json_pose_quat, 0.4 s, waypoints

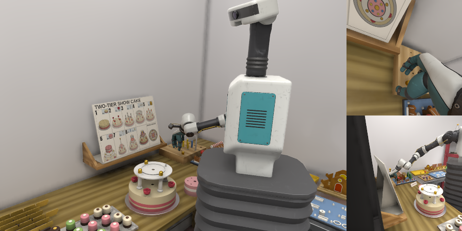R 364 -636 110, -1 -1 -100, 61 -79 0, 38, tips 15 20 124, 24 73 125, 6 73 125, -10 41 66, -22 39 60. Base. Camera 69 837 691, 21 -95 -25, -97 -23 4
{"arm": {"position": [0.364, -0.636, 0.110], "rotation": [0.004, 0.946, 0.324, -0.006], "gripper": 0.038, "thumb": [0.015, 0.020, 0.124], "index": [0.024, 0.073, 0.125], "middle": [0.006, 0.073, 0.125], "ring": [-0.010, 0.041, 0.066], "little": [-0.022, 0.039, 0.060]}, "base": [0.000, 0.000, 0.000]}

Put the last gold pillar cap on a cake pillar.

{"arm": {"position": [0.336, -0.686, 0.083], "rotation": [0.015, 0.976, 0.219, 0.005], "middle": [0.006, 0.072, 0.125], "little": [-0.021, 0.039, 0.060]}}
